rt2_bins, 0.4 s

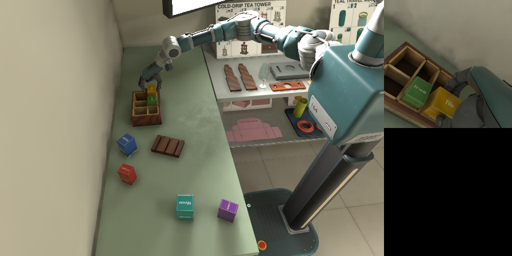R 599 -458 94, 1 1 -100, 100 -3 1, 35, tips 15 23 124, 23 73 125, 6 73 125, -10 42 57, -22 41 51. Base. Camera 544 430 787, -10 -66 -74, -99 15 0

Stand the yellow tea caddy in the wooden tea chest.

0 128 128 120 128 128 128 201 128 128 128 128 128 128 128 128 128 128 128 128 128 128 128 128 128 128
